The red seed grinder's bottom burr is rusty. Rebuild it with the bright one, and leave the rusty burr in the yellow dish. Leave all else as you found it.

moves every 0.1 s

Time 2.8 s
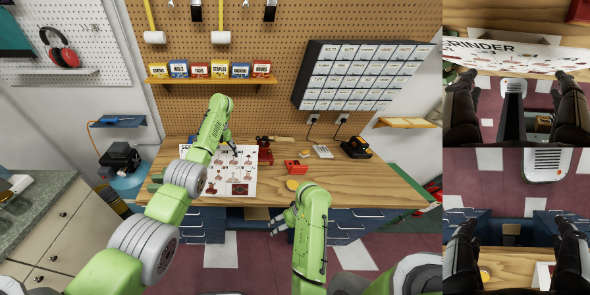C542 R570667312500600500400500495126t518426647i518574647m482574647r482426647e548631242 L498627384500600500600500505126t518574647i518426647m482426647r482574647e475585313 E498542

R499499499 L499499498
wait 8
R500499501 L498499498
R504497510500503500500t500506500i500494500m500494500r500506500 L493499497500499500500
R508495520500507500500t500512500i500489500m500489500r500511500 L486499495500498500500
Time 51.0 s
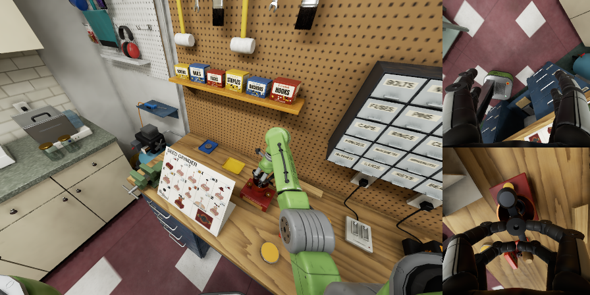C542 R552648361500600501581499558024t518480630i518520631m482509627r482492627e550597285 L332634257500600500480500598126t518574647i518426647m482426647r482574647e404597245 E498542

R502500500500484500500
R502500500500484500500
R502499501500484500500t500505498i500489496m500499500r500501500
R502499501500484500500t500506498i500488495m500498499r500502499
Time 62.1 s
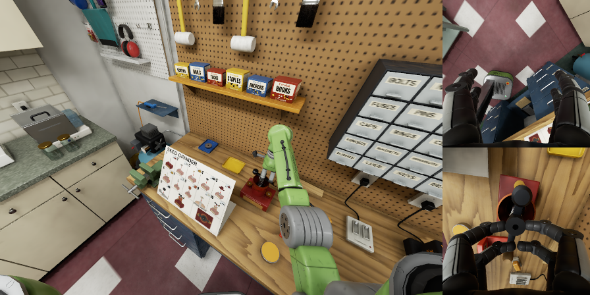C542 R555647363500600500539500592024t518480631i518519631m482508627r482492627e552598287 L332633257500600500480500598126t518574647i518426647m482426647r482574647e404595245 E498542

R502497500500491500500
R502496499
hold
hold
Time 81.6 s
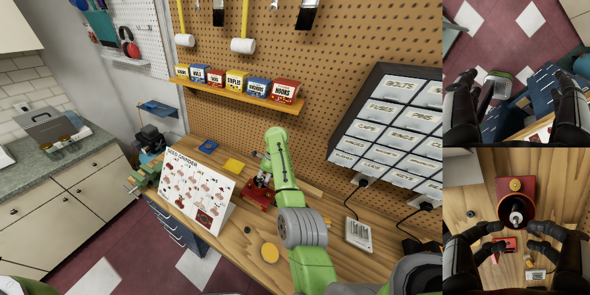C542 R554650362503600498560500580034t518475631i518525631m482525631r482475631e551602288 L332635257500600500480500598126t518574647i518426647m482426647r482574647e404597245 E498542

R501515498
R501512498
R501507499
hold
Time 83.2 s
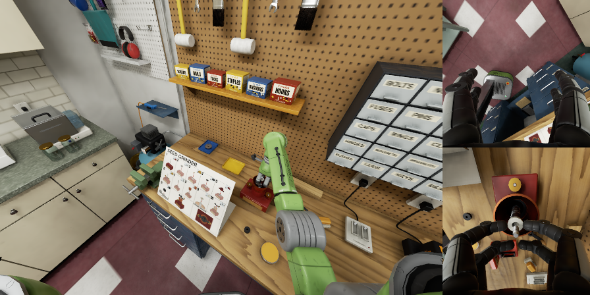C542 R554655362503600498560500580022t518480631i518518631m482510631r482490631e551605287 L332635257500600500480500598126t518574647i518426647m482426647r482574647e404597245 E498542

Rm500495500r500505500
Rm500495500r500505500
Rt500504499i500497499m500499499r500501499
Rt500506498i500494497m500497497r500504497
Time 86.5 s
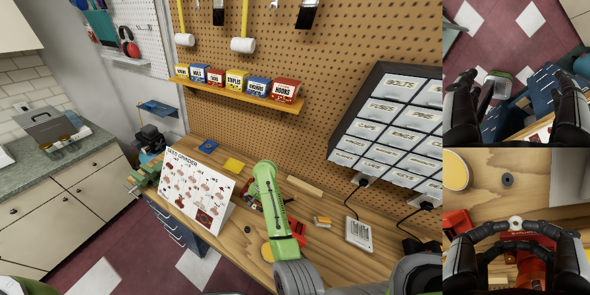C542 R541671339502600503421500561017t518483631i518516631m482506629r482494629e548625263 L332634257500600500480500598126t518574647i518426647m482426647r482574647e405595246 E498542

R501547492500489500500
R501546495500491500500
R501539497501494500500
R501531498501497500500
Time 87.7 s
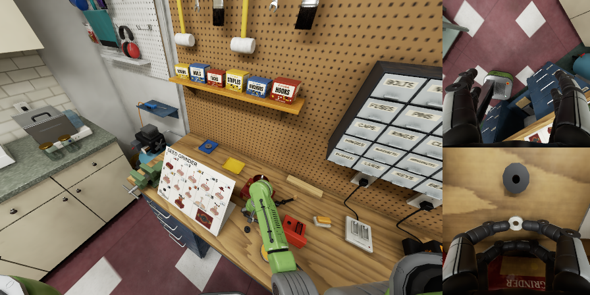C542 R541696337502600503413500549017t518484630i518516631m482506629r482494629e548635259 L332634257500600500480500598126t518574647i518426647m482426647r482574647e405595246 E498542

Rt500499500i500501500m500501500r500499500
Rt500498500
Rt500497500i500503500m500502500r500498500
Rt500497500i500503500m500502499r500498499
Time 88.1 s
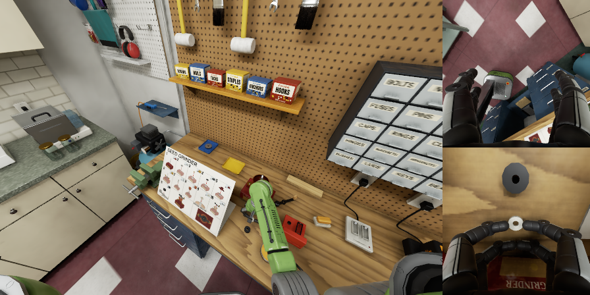C542 R541697337502600503413500549020t518482630i518518631m482507630r482492630e548635259 L332634257500600500480500598126t518574647i518426647m482426647r482574647e405595246 E498542

R501499499t500495500i500506500m500507500r500493500
Rt500491501i500510500m500516501r500484501
Rt500494501i500507500m500515501
Rt500498500i500503500
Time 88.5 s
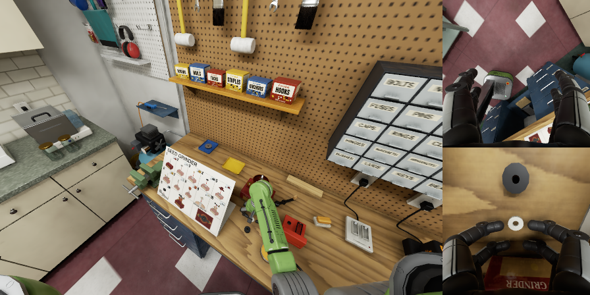C542 R541697337502600503413500549034t518475631i518525631m482517630r482482630e548635259 L332634257500600500480500598126t518574647i518426647m482426647r482574647e405595246 E498542

Ri500499500
Rm500502500r500498500
Rt500501500
hold
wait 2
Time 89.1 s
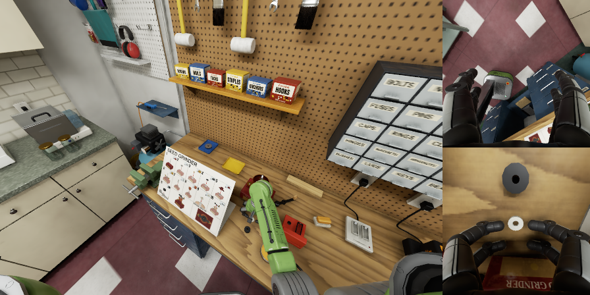C542 R541697337502600503413500549034t518475631i518525631m482525630r482475631e548635259 L332634257500600500480500598126t518574647i518426647m482426647r482574647e405595246 E498542

R501488499t500494500i500505500m500506500r500494500
R501475499t500490504i500511505m500511506r500489505
R500460499t500488510i500514512m500516513r500484513e500493503 Le500499500
R501451501t500485515i500516514m500516514r500484514 Le499504500
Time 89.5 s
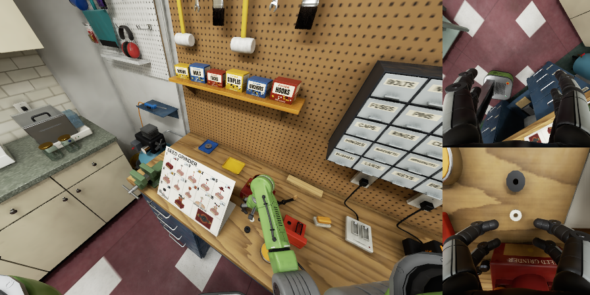C542 R541687337502600503413500549054t519465635i518535637m482536637r482464637e548633259 L332634257500600500480500598126t518574647i518426647m482426647r482574647e405595246 E498542

R502445506500502500500t500483511i500517510m500516510r500484510
R504443511499505500500r500490504
R506444517499509500500
R507446522499514500500
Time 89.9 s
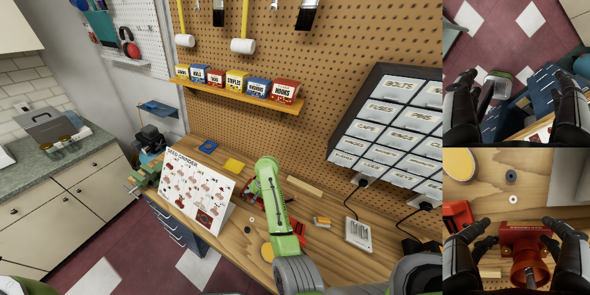C542 R542662343502600503418500557087t519449647i518552647m482552647r482449647e548623266 L332635257500600500480500598126t518574647i518426647m482426647r482574647e404597246 E498542

R509451527499522501500
R510456529500529501500
R510464527500533500500
R509471525500535500500
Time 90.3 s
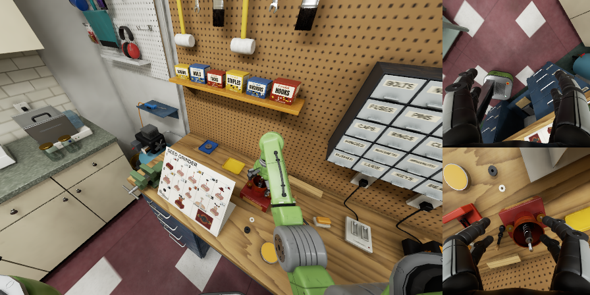C542 R546646354502600501449500586087t519448647i518552647m482552647r482449646e548607279 L332635257500600500480500598126t518574647i518426647m482426647r482574647e404597245 E498542

R509477522500536501500
R509482520501535501500
R509487518501534501500
R508492517501532501500e503488518
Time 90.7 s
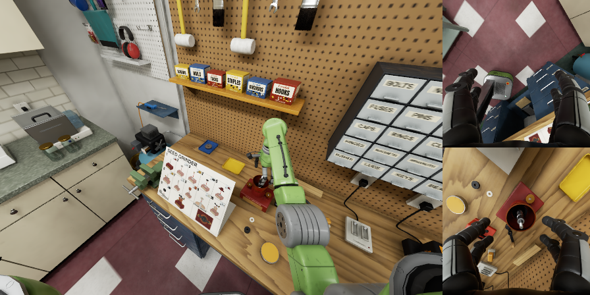C542 R549639363501600500497500600088t519448647i518552647m482552647r482449646e549597288 L332635257500600500480500598126t518574647i518426647m482426647r482574647e404597245 E498542

R507501511501530500500e502496511
R505512504501529500500e501503504
R504520498501531500500e501508497
R502524496501532501500e501510495
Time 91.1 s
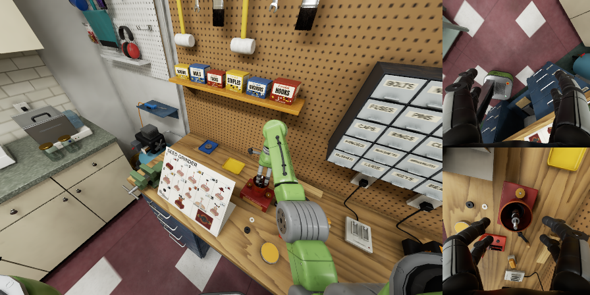C542 R550644365501600500540500592088t519448647i518552647m482552647r482449646e550597290 L332635257500600500480500598126t518574647i518426647m482426647r482574647e404597245 E498542

R501523497501526501500e500509496
R501520498501517500500e500509498
R501513499500508500500e500506499
R501506499500503500500e500503500
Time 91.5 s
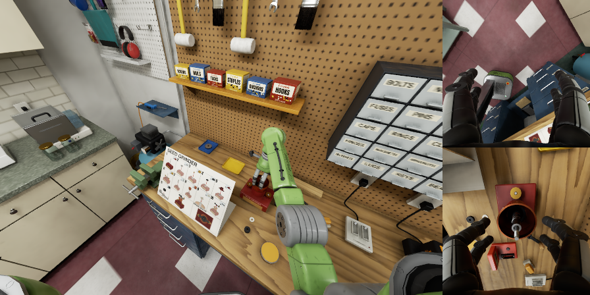C542 R550651365501600500559500581088t519448647i518552647m482552647r482449646e550599289 L332634257500600500480500598126t518574647i518426647m482426647r482574647e404597245 E498542

Re500501500
R501500498
hold
hold
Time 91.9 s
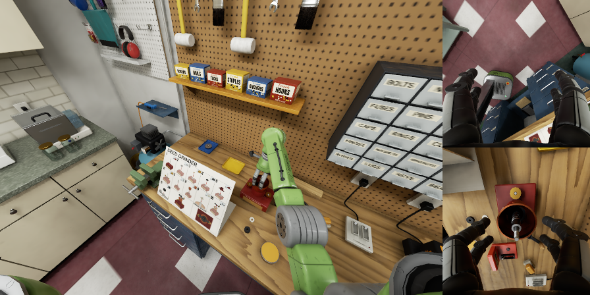C542 R550651365501600500559500581088t519448647i518552647m482552647r482449646e550600288 L332634257500600500480500598126t518574647i518426647m482426647r482574647e404596245 E498542

hold
R501508500500501501500
R501516500
R501518500
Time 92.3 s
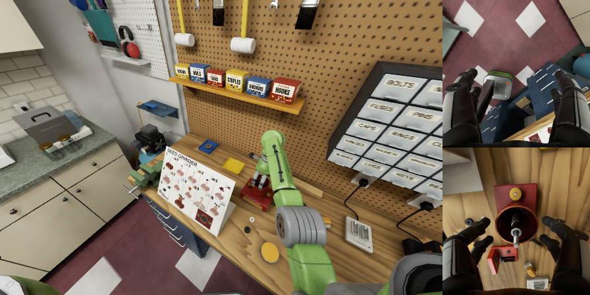C542 R550656365500600499560501580088t519448647i518552647m482552647r482449646e550601289 L332634257500600500480500598126t518574647i518426647m482426647r482574647e404596245 E498542

R501514499501500500500
R501508499
hold
hold
Rt500506500i500497500m500498500r500503500
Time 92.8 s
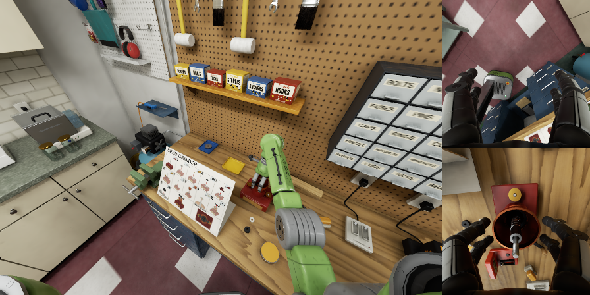C542 R550658365500600500560500580088t519448647i518552647m482552647r482449646e550603288 L332634257500600500480500598126t518574647i518426647m482426647r482574647e404596245 E498542

R501500499t500508500i500492500m500493500r500509499
Rt500506500i500488495m500489495r500511495
Ri500493498r500506499
Rt500496500i500498500m500498500
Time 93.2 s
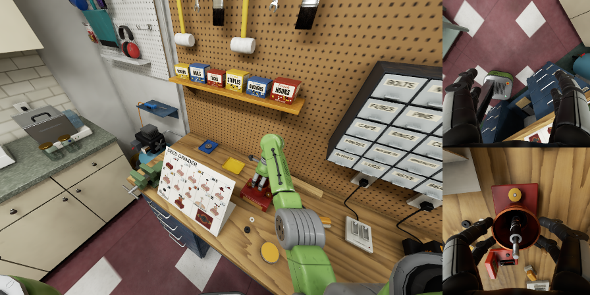C542 R550659365500600500560500580074t519454647i518544644m482544644r482455644e550603288 L332634257500600500480500598126t518574647i518426647m482426647r482574647e404596245 E498542

Rt500503500i500489501m500491502r500512500
Rt500511499i500478498m500480500r500523497
Rt500517498i500471495m500472496r500529495
Rr500529495
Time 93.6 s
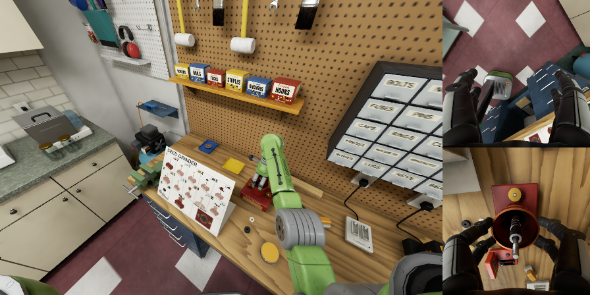C542 R550659365500600500560500580071t519455646i518542645m482541646r482456645e550603288 L332634257500600500480500598126t518574647i518426647m482426647r482574647e404596245 E498542

Rr500529495
hold
hold
R501489499
R501479499
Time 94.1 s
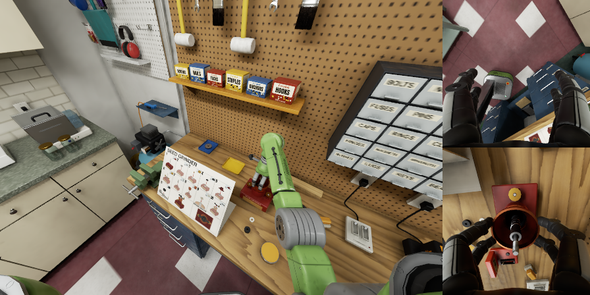C542 R550656365500600500560500580071t519455646i518542645m482541646r482456645e550603288 L332634257500600500480500598126t518574647i518426647m482426647r482574647e404596245 E498542

R501472499
R501471498e500488503
R501469499e500490505
R501469499e500490506
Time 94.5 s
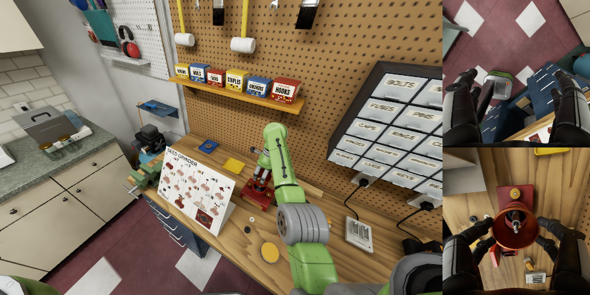C542 R550644365500600501560500580071t519455646i518542645m482541646r482456645e550598289 L332634257500600500480500598126t518574647i518426647m482426647r482574647e404596245 E498542

R501470499e500489506
R501470499e500489507
R502470499e500487507
R502470499e501484506 Le500501500
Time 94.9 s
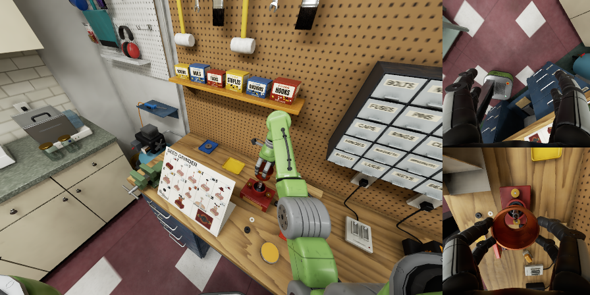C542 R550632365500600500560500580071t519455646i518542645m482541646r482456645e550594291 L332635257500600500480500598126t518574647i518426647m482426647r482574647e404597245 E498542

R506475498
R512481498500499500500
R523493498500496500500
R532505498500494500500
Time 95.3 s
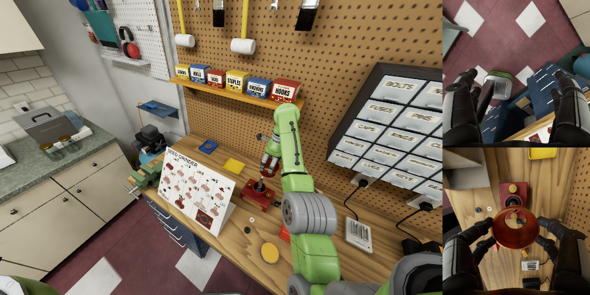C542 R557627365500600500557500582071t519455646i518542645m482541646r482456645e552589292 L332635257500600500480500598126t518574647i518426647m482426647r482574647e404597245 E498542

R541519498499489500500
R545528499500485500500
R544535500500480500500e517524503
R540538502500475500500e516519501
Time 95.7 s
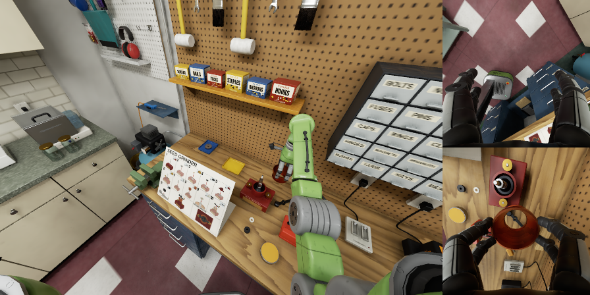C542 R574639365499600499536501593071t519455646i518542645m482541646r482456645e559597293 L332634257500600500480500598126t518574647i518426647m482426647r482574647e404597245 E498542

R536541505501471500500
R532544507501468500500
R526546511501467500500
R519547515501466500500
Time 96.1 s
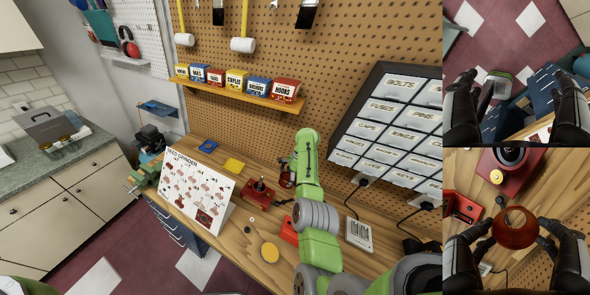C542 R586657370499600499491501600071t519455646i518542645m482541646r482456645e565606296 L332634257500600500480500598126t518574647i518426647m482426647r482574647e404596245 E498542

R508545519501468499500
R497542521502472499500
R486535522502477499500
R480528520501482499500
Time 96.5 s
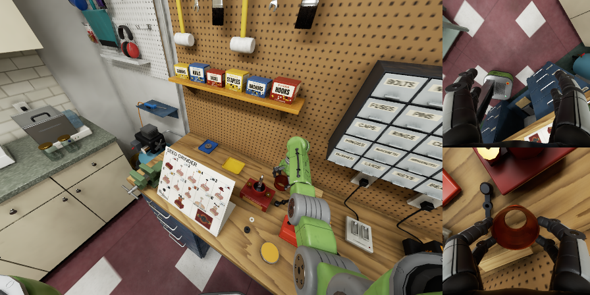C542 R584674378499600498455501589071t519455646i518542645m482541646r482456645e565612303 L332634257500600500480500598126t518574647i518426647m482426647r482574647e404596245 E498542

R484522513501489500500
R492519505
R498515500502499500500
R500510499
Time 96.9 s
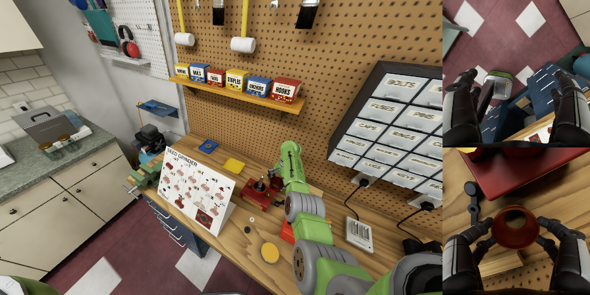C542 R581682381499600499449500586071t519455646i518542645m482541646r482456645e564613306 L332634257500600500480500598126t518574647i518426647m482426647r482574647e404597245 E498542

R500505499
hold
hold
hold
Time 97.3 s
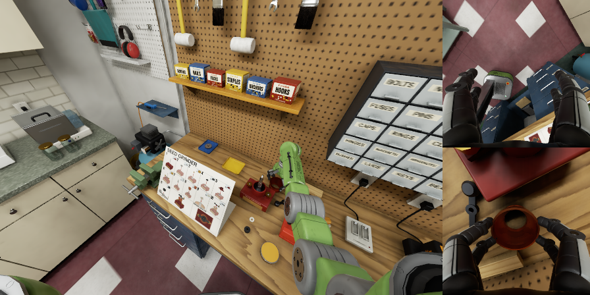C542 R580683381500600500449500586071t519455646i518542646m482541646r482456645e564614306 L332634257500600500480500598126t518574647i518426647m482426647r482574647e404597245 E498542

Rt500508500i500487499m500487499r500515499
Rt500501500i500500501m500500501r500501500
Rt500499500i500501501m500501501r500499501
R501501498t500498500i500501501m500501501r500499502
Rt500498500i500501500m500501500r500499501
Rt500497500i500502500m500502500r500498501
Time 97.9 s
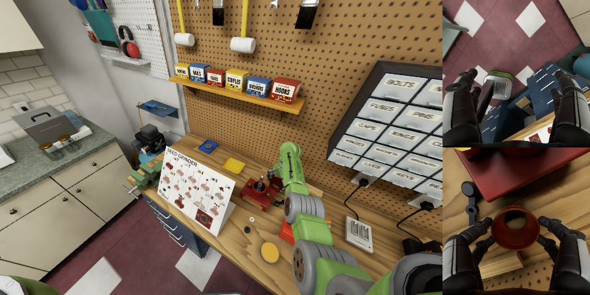C542 R580683381499600500449500586076t519453646i518545647m482544647r482453646e564614306 L332634257500600500480500598126t518574647i518426647m482426647r482574647e404597245 E498542

Rt500495500i500507500m500508500r500494500
R501499499i500507500
hold
Rr500499500
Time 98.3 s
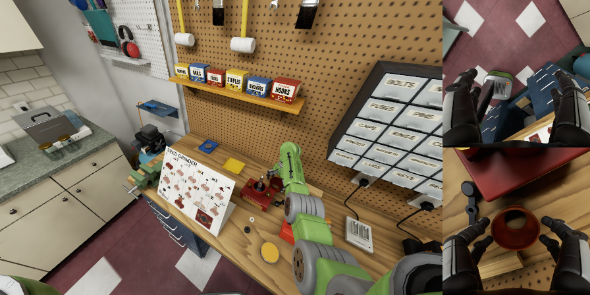C542 R580683381499600500449500586088t519448646i518552647m482551647r482448646e564614306 L332634257500600500480500598126t518574647i518426647m482426647r482574647e404597245 E498542

Rt499500500
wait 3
R501489499t500506500i500494500m500495500r500506500e500490501
R500477499t500512495i500489495m500489495r500512495e499488500
R498466498501501499500t500511494i500488493m500488493r500512493
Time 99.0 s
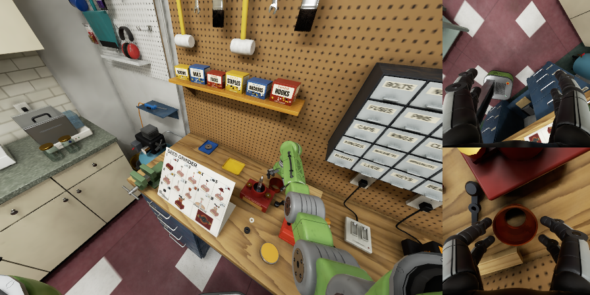C542 R581681381500600500449500586081t518451646i518549646m482549646r482451646e564613305 L332635257500600500480500598126t518574647i518426647m482426647r482574647e404598245 E498542

R493462494501504498500t500507493i500488487m500488487r500513487
R485456491501507497500t500506492i500488488m500488488r500512488
R477454487502510496500t500511490i500489492m500489492r500511492
R471455484502512494500i500490497m500490497r500510497
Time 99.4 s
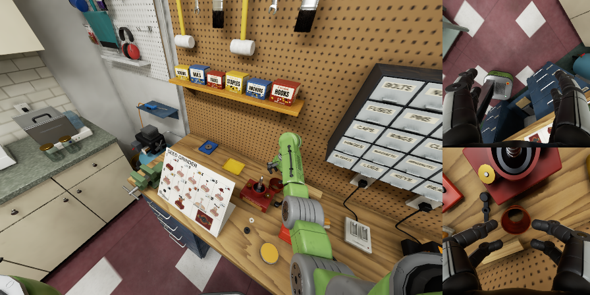C542 R575663378504600503457499590048t518466635i518530632m482530632r482471631e559612300 L332636257500600500480500598126t518574647i518426647m482426647r482574647e404598245 E498542

R468457483502514493500t500506496i500494499m500494499r500506499
R465460481501514493500t500504499i500496499m500496499
R464465481501514494500t500504500
R468476482500511495500t500496502i500497499m500497499r500503499
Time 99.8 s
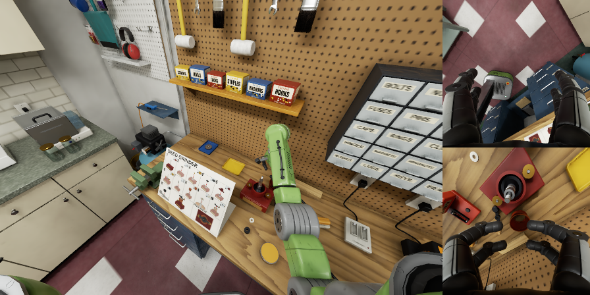C542 R561647371515599505475499597034t518474631i518524630m482524631r482476631e551607294 L332636257500600500480500598126t518574647i518426647m482426647r482574647e404598245 E498542

R475487484500508496500t500501499i500493498m500493498r500507498
R484503488499505497500t500502499i500499500m500499500r500501500
R492515492499504498500t500508497i500495498m500495498r500505498
R499520496499503499500t500503500i500503501m500503501r500497501
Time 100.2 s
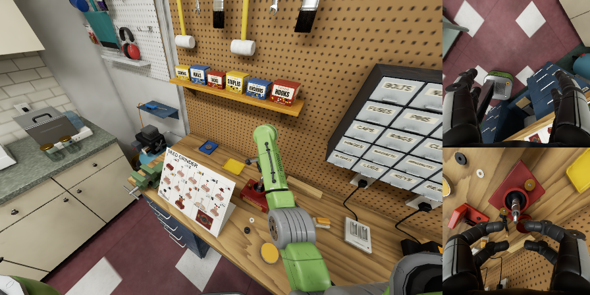C542 R554646366520598504483500598029t518475630i518520629m482520630r482480630e546607290 L332636257500600500480500598126t518574647i518426647m482426647r482574647e404598246 E498542

R502518498500502500500r500497501
R503512499
R502506499i500502501
hold
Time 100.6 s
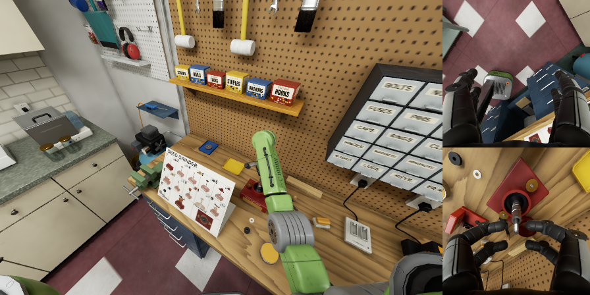C542 R554652365520598503485500599029t518477631i518522630m482522630r482478630e546610289 L332636257500600500480500598126t518574647i518426647m482426647r482574647e404598245 E498542

hold
hold
hold
hold
R503507500500501499500
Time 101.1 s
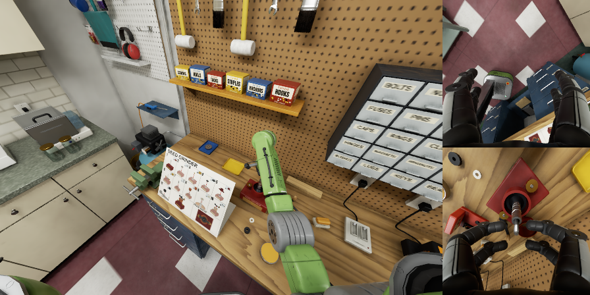C542 R554652365520598503485500599030t518477631i518523631m482522630r482478630e546610289 L332636257500600500480500598126t518574647i518426647m482426647r482574647e404598245 E498542

R504515500
R504518500e501513500 Le500499500
R504514500
R503508499
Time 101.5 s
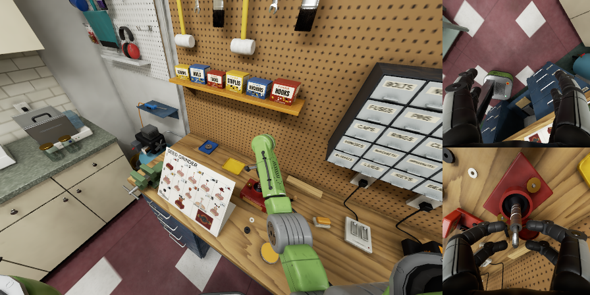C542 R555658366521598502486501599030t518477631i518523631m482522630r482478630e547613289 L332635257500600500480500598126t518574647i518426647m482426647r482574647e404597245 E498542

R502502499
hold
Rt500504500i500497500m500498500r500503500
Rt500506500i500495500m500495500r500505500
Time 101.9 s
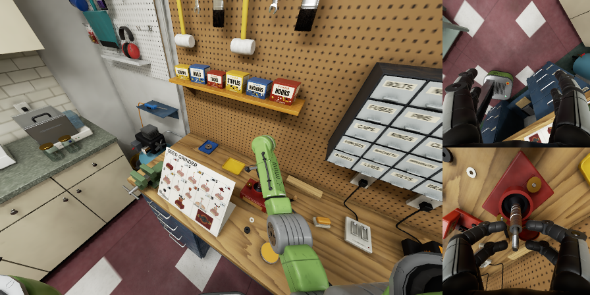C542 R555659366521598503486500599026t518479631i518521631m482522630r482479630e547613289 L332635257500600500480500598126t518574647i518426647m482426647r482574647e404597245 E498542

Ri500495500
Rt500503500i500495500m500495500r500505500
Rt500502500i500495500m500495500r500505500
Rt500502500i500495500m500495500r500505500
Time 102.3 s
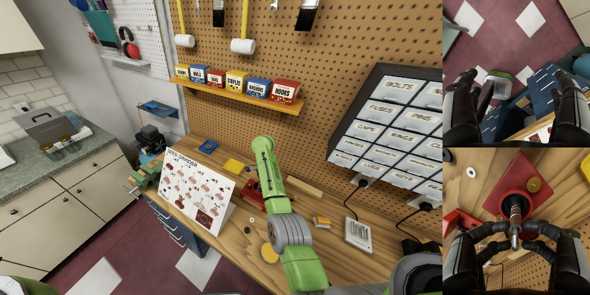C542 R555659366521598503486500599016t518483631i518515631m482515630r482485630e547613289 L332635257500600500480500598126t518574647i518426647m482426647r482574647e404597245 E498542

Rt500503500i500495500m500495500r500505500
Rt500499500i500500499m500495500r500505500
Ri500501499m500495500r500505500
Rm500495500r500505500
